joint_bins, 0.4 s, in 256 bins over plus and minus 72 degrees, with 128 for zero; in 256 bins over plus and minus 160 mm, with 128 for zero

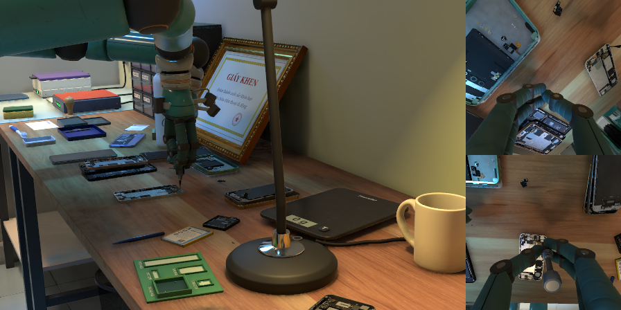R joints 118 54 -93 98 97 -74 153, 517 -104 69, 0 0 -100, 9 -100 0, 3, tips 0 -9 145, 12 9 146, -12 13 146. L joints 105 33 -73 58 -79 91 -91, 564 42 39, -28 -12 -95, -70 -65 29, 0, tips 0 6 145, 12 -4 146, -12 -3 146. Torso joints 383. Base. Camera 71 -1256 391, 43 87 -25, 90 -45 -2

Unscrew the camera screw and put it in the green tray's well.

127 128 128 128 127 129 128 0 128 123 131 128 132 130 128 132 130 128 128 128 128 128 128 128 0 128 128 128 128 128 128 128 128 128 128 128 128 128
